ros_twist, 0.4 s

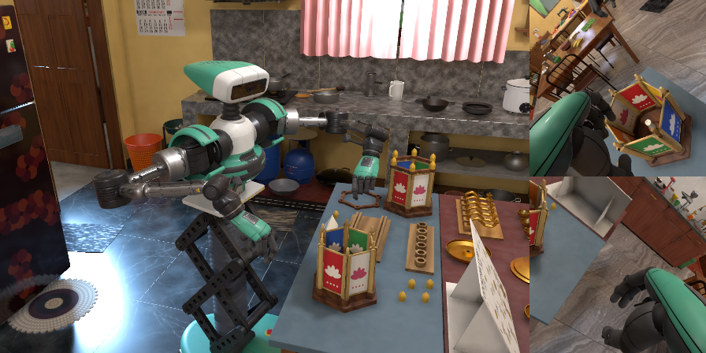R 397 -401 331, 0 0 -100, 96 26 0, 34, tips 15 22 124, 24 71 125, 6 71 125, -10 40 66, -21 39 60. L 477 101 318, 1 -5 -100, -10 99 -5, 33, tips 16 -14 110, 15 -81 115, 6 -44 74, -10 -40 66, -22 -39 59. Base. Camera 1003 -1281 1031, -50 76 -40, 84 54 -2

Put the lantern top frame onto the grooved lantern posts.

right_twist: {linear: {x: 0.000, y: 0.000, z: 0.000}, angular: {x: 0.00, y: 0.00, z: 0.00}}
right_gripper: {position: 0.035}
right_thumb: {thumb_x: 0.000, thumb_y: 0.000, thumb_z: 0.000}
right_index: {index_x: 0.000, index_y: 0.000, index_z: 0.000}
right_middle: {middle_x: 0.000, middle_y: 0.000, middle_z: 0.000}
right_ring: {ring_x: 0.000, ring_y: 0.000, ring_z: 0.000}
right_little: {little_x: 0.000, little_y: 0.000, little_z: 0.000}
left_twist: {linear: {x: -0.049, y: 0.169, z: 0.035}, angular: {x: 0.00, y: 0.00, z: 0.69}}
left_gripper: {position: 0.019}
left_thumb: {thumb_x: 0.003, thumb_y: -0.014, thumb_z: -0.001}
left_index: {index_x: 0.003, index_y: 0.022, index_z: -0.004}
left_middle: {middle_x: 0.000, middle_y: 0.000, middle_z: 0.000}
left_ring: {ring_x: 0.000, ring_y: 0.000, ring_z: 0.000}
left_little: {little_x: 0.000, little_y: 0.000, little_z: 0.000}
cmd_vel: {linear: {x: 0.000, y: 0.000}, angular: {z: 0.000}}
